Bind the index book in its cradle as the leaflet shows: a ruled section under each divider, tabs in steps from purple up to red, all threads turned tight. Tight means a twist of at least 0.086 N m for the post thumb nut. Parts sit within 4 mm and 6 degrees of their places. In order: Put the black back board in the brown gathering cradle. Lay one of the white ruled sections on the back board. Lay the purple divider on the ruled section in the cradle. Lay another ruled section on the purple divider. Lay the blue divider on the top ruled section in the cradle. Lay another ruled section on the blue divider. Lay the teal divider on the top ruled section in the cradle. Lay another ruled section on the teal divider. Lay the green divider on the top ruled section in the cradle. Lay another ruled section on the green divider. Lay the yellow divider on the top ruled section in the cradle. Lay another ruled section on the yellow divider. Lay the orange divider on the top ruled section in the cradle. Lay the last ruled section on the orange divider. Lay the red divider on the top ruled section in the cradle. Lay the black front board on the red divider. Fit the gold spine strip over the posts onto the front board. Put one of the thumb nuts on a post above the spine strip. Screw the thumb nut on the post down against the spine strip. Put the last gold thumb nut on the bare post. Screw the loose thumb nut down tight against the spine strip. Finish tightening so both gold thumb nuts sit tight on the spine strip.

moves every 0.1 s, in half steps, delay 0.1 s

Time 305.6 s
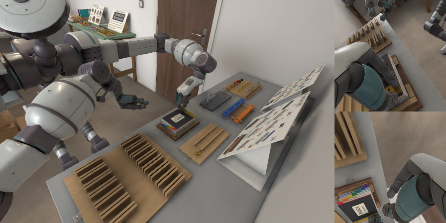C538 R478608404593532520462583541004t521541653i524576654m509554593e400593286 L527626429500600499584501554009t522459653i534433654m509426654e498575536

L500498497504598499500e557494411
L501498494504600499500
L501498494504588499500
L499498496504550499500
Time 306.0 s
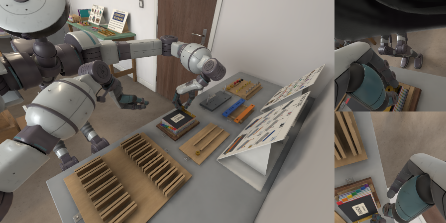C538 R478608404593532520462583541004t521541653i524576654m509554593e400593286 L528626428500600499599500487009t523459653i534432654m509427654e507574520

hold
hold
hold
L500498497500502500500t499494498i499503499m500502499
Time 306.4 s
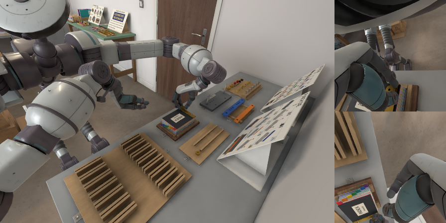C538 R478608404593532520462583541004t521541653i524576654m509554593e400593286 L528626428500600500598500480009t523459653i534432654m509427654e508574518

L500498497500504500500t500499500i500501500m500501500
L498498497500500500500t500501500i500499500m500499500e500492500
L498498497500490500500
L499498498500452500500t499501500i500499500m500499500
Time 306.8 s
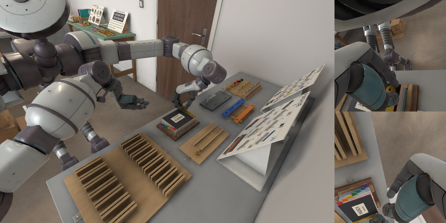C538 R478608404593532520462583541004t521541653i524576654m509554593e400593286 L527626428500600500598500482012t523461653i534430655m509426654e508573518

L500500500500412500500m500498500
L500500503500392500500t500503500i500497500m500496500e453500582
L500500503497388500500t500504499i499497499
L501498502496388498500i499496499
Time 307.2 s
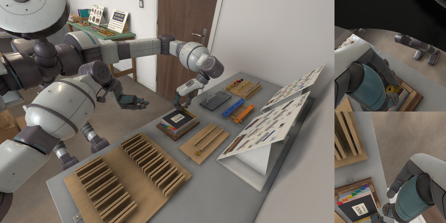C538 R478608404593532520462583541004t521541653i524576654m509554593e400593286 L527626428500600502585499553018t522463653i534428654m509423654e499574533

L501500502497390500500t500501500
L498498501496396501500t500499500i500495500
L498498501494404499500t499498501i500495501m500499501
L498498501496412498500
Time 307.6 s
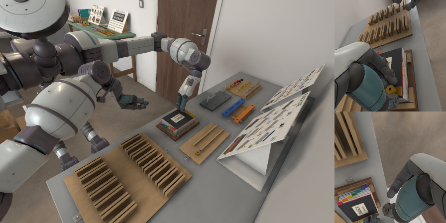C538 R478608404593532520462583541004t521541653i524576654m509554593e400593286 L527626428499600502524499597021t522464653i534423654m509422654e485576550

L500500500496420498500
L500498500498424497500
L501500502498426497500
L500500500498426497500
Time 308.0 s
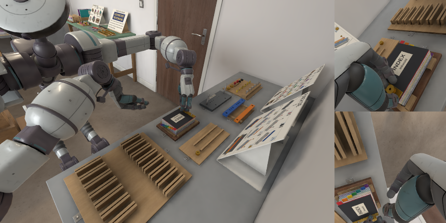C538 R478608404593532520462583541004t521541653i524576654m509554593e400593286 L528626428499600501466499594022t521463653i533421655m509421655e478575557

L500498500499426498500
L500498500499424498500
L500498500500422497500
L499500498500422497500
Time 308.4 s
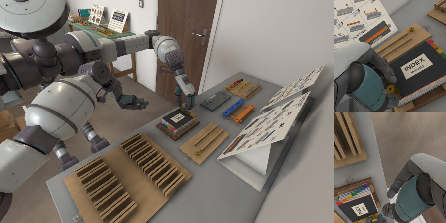C538 R478608404593532520462583541004t521541653i524576654m509554593e400593286 L527626428499600500421499561022t521463653i533421655m509421655e478575557

L499500498500416497500
L502500499500408497500e570498433
L502498499502402499500
L500498497503398498500e588488396
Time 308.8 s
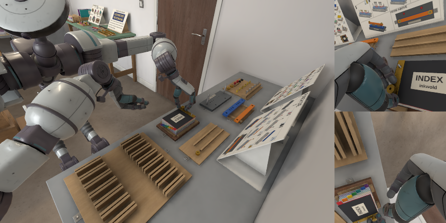C538 R478607404593532520463583541004t521541653i524576654m509554593e399592286 L527626428499600498400499498022t521463653i533421655m509421655e491575544

L499500498504410499500
L502494499506434498500
L502496499506460498500
L500500500504472499500
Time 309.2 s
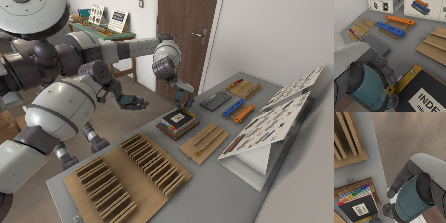C538 R478608404593532520462583541004t521541653i524576654m509554593e400593286 L527626428500600499413500451022t521463653i533421655m509421655e502574530

L500500500503474500500
L499500498501474502500e515474470
L502500499501474502500e513454474
Re500498500 L500498500502476499500e512448475
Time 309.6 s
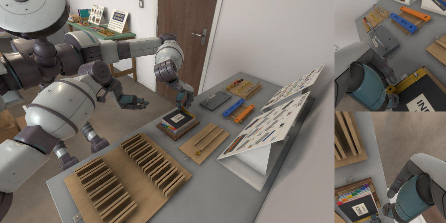C538 R478607404593532520463583541004t521541653i524576654m509554593e399593286 L528626428500600499424499435022t521463653i533421655m509421655e505569524

L498500501502476499500t500499500i500501500m500502500e508458477
L502498499500482500500t500495500i500505500m500506500
L503500500501490502500
L500500500501498502500t500495500i500505500m500506500e501490494
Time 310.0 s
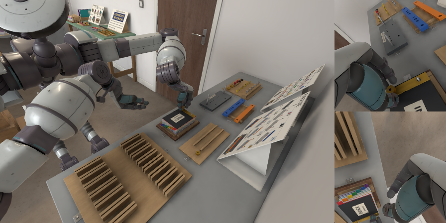C538 R478608404593532520462583541004t521541653i524576654m509554593e399593286 L528626428500600500434500425015t522460653i533425655m509425655e506563521

L500500500t500501500i500505500m500506500e500494500
Lt500501500i500505500m500506500e499496498
Li500505500m500501499
Lt500495499i500501499m499502498
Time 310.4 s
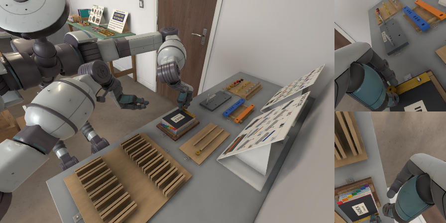C538 R478608404593532520462583541004t521541653i524576654m509554593e400593286 L528626428500600500433500425011t521461654i534429655m510430655e506562520

L499500498500508500500t501490498i499502499m499503498
L500500500500542500500t501488497m499505498
L500498500500580500500t501491498i499503499
L500500503499600498500t501491497i499504498m500505498
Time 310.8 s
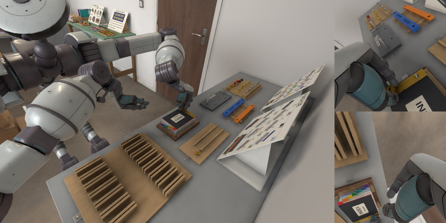C538 R478608404593532520462583541004t521541653i524576654m509554593e400593286 L527626428499600501414500449009t522459653i533429655m509429655e502565528

L500500503499602498500t500490497i499505498m500506498e427540608
L500498503497598500500t500489497
L501500502497596500500t500488497i499506498
L501500502497592500500
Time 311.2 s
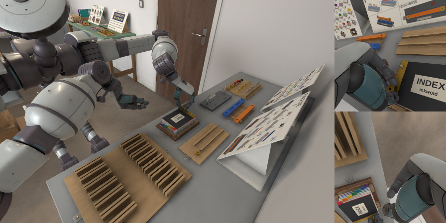C538 R478608404593532520462583541004t521541653i524576654m509554593e400593286 L527626428500600502402499521009t522458653i533429654m509430655e487573548

L501498502496586501500
L501498502496582501500t499489496
L501500502496578501500
L501500502497576502500
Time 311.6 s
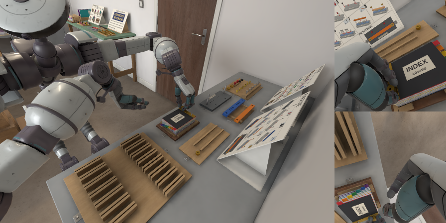C538 R478608404593532520462583541004t521541653i524576654m509554593e400593286 L527626428501600502428499570008t522458653i533429654m509430655e479578556

L501500502497574502500
L501500502498574501500
L500498500500574503500
L502500499500576503500
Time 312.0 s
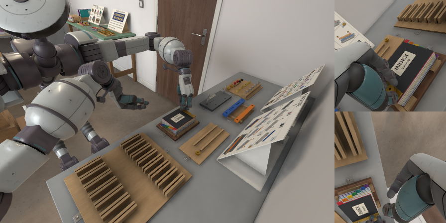C538 R478608404593532520462583541004t521541653i524576654m509554593e400593286 L527626428501600501483500599008t522458653i533429654m509430655e479577556

L502500499500580503500
L502498499501584502500
L502500499501588502500e559476441
L500500500502598503500
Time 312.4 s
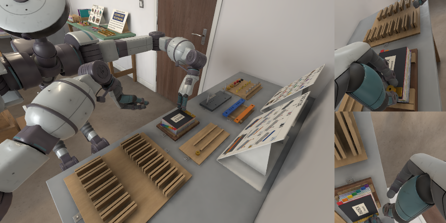C538 R478608404593532520462583541004t521541653i524576654m509554593e400592286 L528626428501600499544500590008t522458653i533429654m509430655e488574547

Re499500498 L499498498502606503500e571466410
L500500497504610502500
L500498497503612500500e566472402
Re501500502 L500500497504612502500e557468401
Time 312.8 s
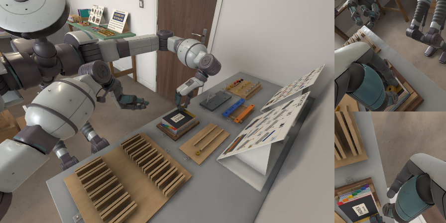C538 R478608404593532520462583541004t521541653i524576654m509554593e400592286 L528626428501600498596500529008t521459653i533430654m509430655e502568529

L500498497506604501500
L499498496504564499500e527480442
L499498498504524499500
L498498501
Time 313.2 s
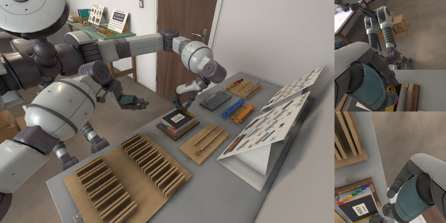C538 R478608404593532520462583541004t521541653i524576654m509554593e400593286 L528626428500600499598500480008t521459653i533430654m509430655e508564518

Lt499490498i499504499m500504498
Lt499494499i500502500m500503499
L500498500500502500500t500498500i500501500m500501500
Lt500500499i500500499m499500500
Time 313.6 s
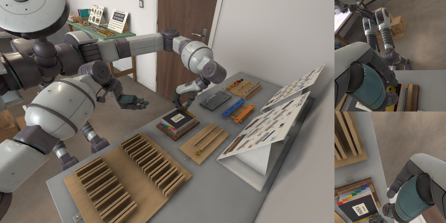C538 R478608404593532520462583541004t521541653i524576654m509554593e399593286 L528626428500600500598500480009t521459653i534429655m509430655e508564517

Lt500500499i500499499m500500499
L500500500500490500500t500501499m500499499
L500500500500452500500t500501500i500499500m500499500
L500500500500412500500t500503500i500497500m500497500e466514563
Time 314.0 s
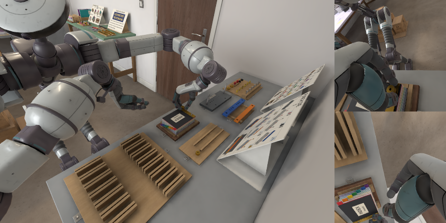C538 R478608404593532520462583541004t521541653i524576654m509554593e399593286 L527626428500600500599500486012t521461653i534428654m509428655e508564518

L500500503500392500500t500505500i499493500m500493500
L500498503497388500500i499492500m500492499
L500500503497388500500t500502501i500495501m500495500
L498500501496390501500t500499500
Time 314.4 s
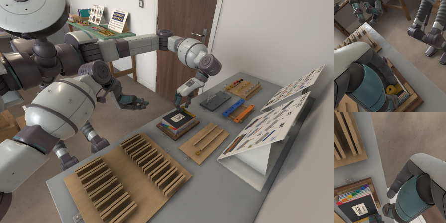C538 R478608404593532520462583541004t521541653i524576654m509554593e400593286 L528626428500600502572498569025t521465653i533420654m509421654e496570538

L500498500494398499500t500498500i501501500
L501498502496406498500t500498500i500501500
L498498501496414498500
L498500501496420498500
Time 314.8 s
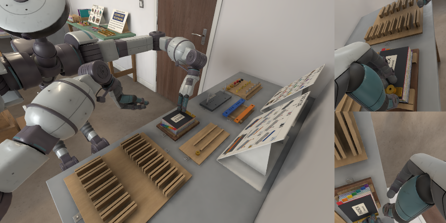C538 R478608404593532520462583541004t521541653i524576654m509554593e399593286 L528626428499600502517498599023t521464653i534420655m509421655e486575550

L500500500496422498500
Re500498500 L500500500496424498500e470518526
L500498500498426497500
L500498500498424497500
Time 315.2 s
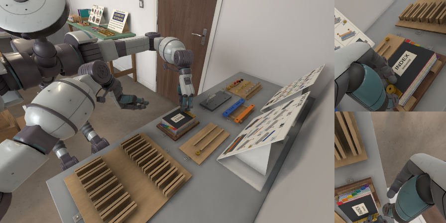C538 R478608404593532520462583541004t521541653i524576654m509554593e399592286 L528626428499600500454499589022t521463653i534421655m509421655e477579558

L499500498499422498500
L499500498500422497500
L499500498500420497500
L500500500502416499500
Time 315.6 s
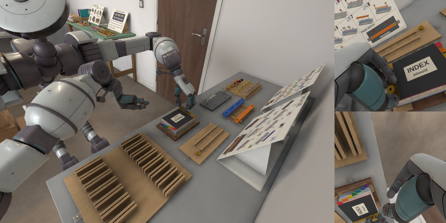C538 R478608404593532520462583541004t521541653i524576654m509554593e399592286 L527626428499600500417499555022t521463653i534421655m509421655e479578556

L500498500502412499500
Re500498500 L500498497502408499500e574460418
L500500497502402499500
L502498499504398499500
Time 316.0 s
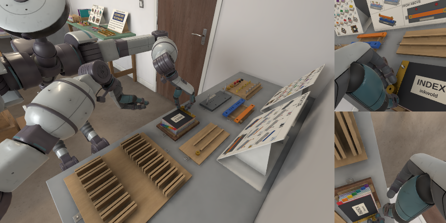C538 R478608404593532520462583541004t521541653i524576654m509554593e400592286 L528626428499600498402499481022t521463653i534421655m509421655e494570540

L499502498506394501500e575458384
L500500497504404499500t500498500i500503500m500503500
L500498497506442498500t500495500i500506500m500505500e534474434
L500500500506480501500m500505500
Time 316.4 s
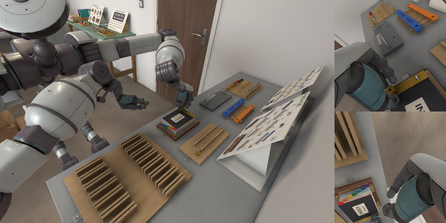C538 R478608404593532520462583541004t521541653i524576654m509554593e400592286 L528626428500600498431499428020t521462653i534422655m509422655e504564524

Lt500495500i500506500m500505500
Lt500501500i500506500m500505500
L500500500i500506500m500505500
Li500501500m500506500
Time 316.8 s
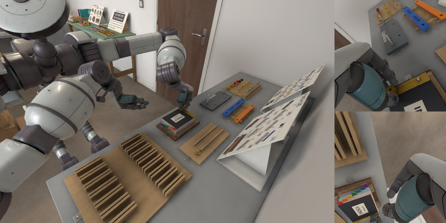C538 R478608404593532520462583541004t521541653i524576654m509554593e400592286 L528626428500600500433500425012t521461654i534429655m509429655e506563520

Lt500493499i500502499m500501499
L499500498500516500500t501488497i499503498m500502498
L499500498500556500500t501485496i499505498m500503497
L501500502500588500500t501491498i499504499
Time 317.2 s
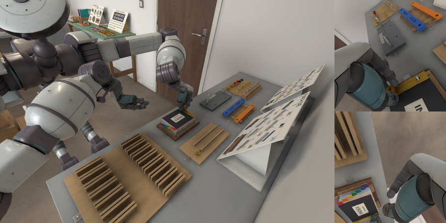C538 R478608404593532520462583541004t521541653i524576654m509554593e400592286 L527626428499600501421500439009t522458653i534430655m509428655e504564525

L501498504497600500500e432532605
L500500503497602500500t501490497i499505498m500505498
L498500501497598500500t500488497i499506498
L500500503497594500500
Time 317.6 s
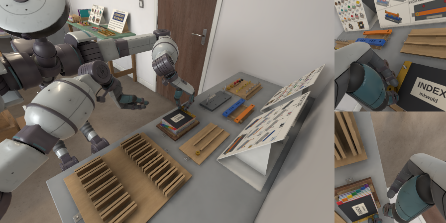C538 R478608404593532520462583541004t521541653i524576654m509554593e399592286 L527626428499600502400499509008t522458653i534430655m509429654e490572545

L501500502497590500500
L501500502496584501500
L501500502496580501500
L501500502496578501500
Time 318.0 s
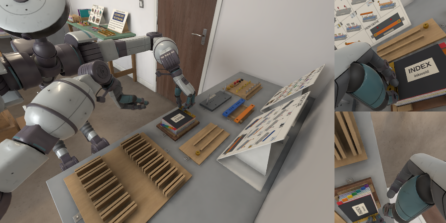C538 R478608404593532520462583541004t521541653i524576654m509554593e400592286 L527626428500600502426499567008t522458653i534430655m509429654e479578557

L501500502497576502500
L500500500498574501500
L500500500498574501500
L500500500500576503500
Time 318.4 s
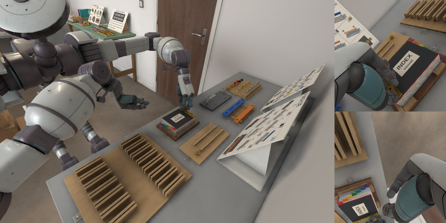C538 R478608404593532520462583541004t521541653i524576654m509554593e400592286 L527626428501600501474500596008t522458653i534430655m509429654e478578557

L502500499500576503500
L502500499500580503500
L499500498501586502500
Re499500498 L500500497501592502500e560472436
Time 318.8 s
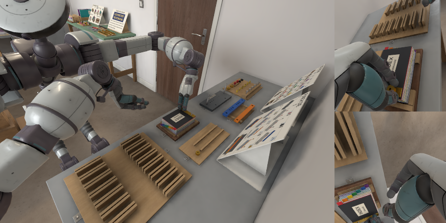C538 R478608404593532520462583541004t521541653i524576654m509554593e400592286 L527626428501600500533500594008t522458653i534430655m509429654e486575550

L500500497502600503500
L500500497504606502500
L499502498504610502500e570472404
Re500508503 L499500498504612502500
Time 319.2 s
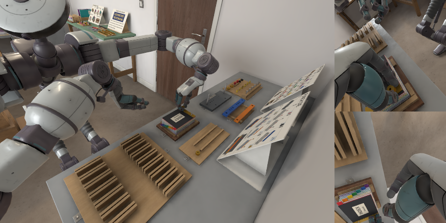C538 R478608404593532520462583541004t521541653i524576654m509554593e400592286 L528626428501600499585500552008t522458654i534430655m509429654e496570537

Re501508502 L499500498504612499500e554466403
L499500498504594499500
L499500498506550501500
hold
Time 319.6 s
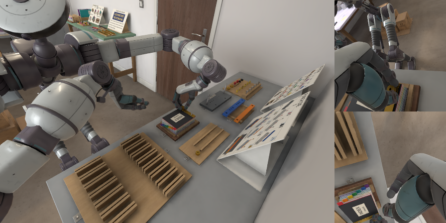C538 R478608404593532520462583541004t521541653i524576654m509554593e400593286 L528626428500600499598500482008t523458654i534430655m509429654e507565519

L500500500502502499500
hold
Lt498492497i499504498m500503498
Lt499495498i499502499m500502499
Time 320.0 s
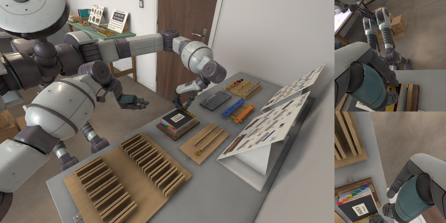C538 R478608404593532520462583541004t521541653i524576654m509554593e400593286 L528626428500600499598500480008t523458654i534430655m509429654e508564517

L500500500502502499500t500499500i500501500m500501500
L498498501500504500500t501500500i500500501m500500501
L500500500500500500500t500501500i500499500m500499500
L500500500500480500500e494498512
